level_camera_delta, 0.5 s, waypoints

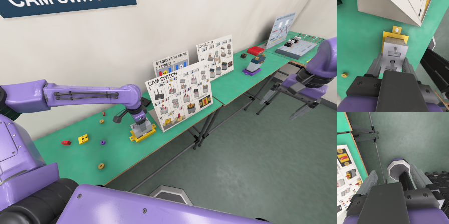R 426 329 289, 0 100 0, 65 0 -76, 94. L -146 501 325, 0 100 0, 58 0 -81, 56. Base. Camera 587, 0 77 63, 100 0 0

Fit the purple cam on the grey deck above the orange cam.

R500500500 L500498500500500500515 B500500500
